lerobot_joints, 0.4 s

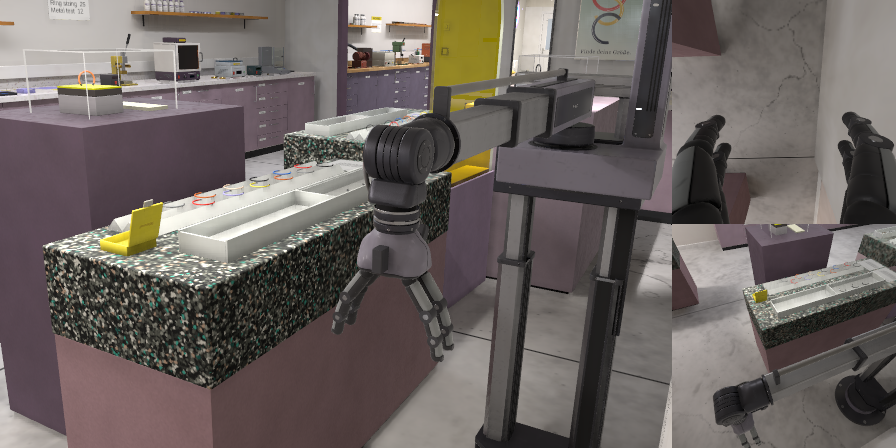R joints 1 185 250 0 -90 -91, 965 -20 973, 0 0 -100, 0 100 0, 126, tips 18 -74 147, 18 74 147, -18 74 147, -18 -74 147. Torso joints 889. Camera 1700 317 1362, -83 -48 -28, -51 86 1
{"j1.pos": 1.2, "j2.pos": 185.1, "j3.pos": 250.2, "j4.pos": 0.0, "j5.pos": -90.0, "j6.pos": -91.2, "grip.pos": 100, "thumb_x.pos": 18.4, "thumb_y.pos": -73.8, "thumb_z.pos": 146.7, "index_x.pos": 18.4, "index_y.pos": 73.6, "index_z.pos": 146.7, "middle_x.pos": -18.4, "middle_y.pos": 73.6, "middle_z.pos": 146.7, "ring_x.pos": -18.4, "ring_y.pos": -73.6, "ring_z.pos": 146.7, "t1.pos": 889.0}

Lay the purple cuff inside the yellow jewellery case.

{"j1.pos": 1.9, "j2.pos": 180.9, "j3.pos": 245.8, "j4.pos": 0.0, "j5.pos": -90.0, "j6.pos": -88.9, "grip.pos": 90, "thumb_x.pos": 18.4, "thumb_y.pos": -61.8, "thumb_z.pos": 146.7, "index_x.pos": 18.4, "index_y.pos": 62.6, "index_z.pos": 146.7, "middle_x.pos": -18.4, "middle_y.pos": 62.6, "middle_z.pos": 146.7, "ring_x.pos": -18.4, "ring_y.pos": -62.6, "ring_z.pos": 146.7, "t1.pos": 889.0}
